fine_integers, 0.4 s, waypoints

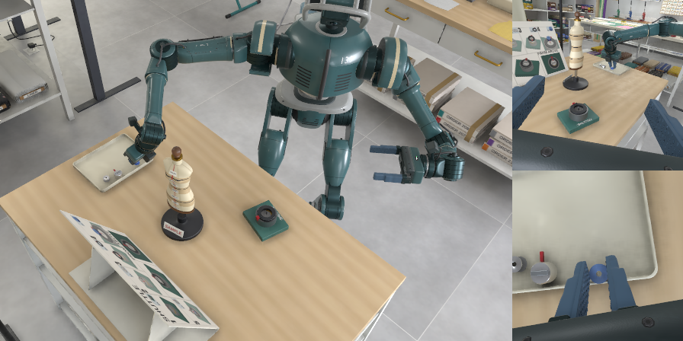R 373 -583 45, -25 -42 -87, -86 51 0, 20. L 466 164 285, 3 -100 -7, -99 -2 -13, 110. Base. Camera 1412 -119 1242, -66 -4 -75, -13 99 7
37295,-58336,4531,13304,-23240,3465,1957,46575,16393,28516,12172,-13463,12891,11000,0,0,0

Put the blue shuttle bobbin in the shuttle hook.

37374,-47514,9463,18421,-20062,4720,1477,46569,16403,28515,12172,-13463,12893,11000,-5,-4,-1
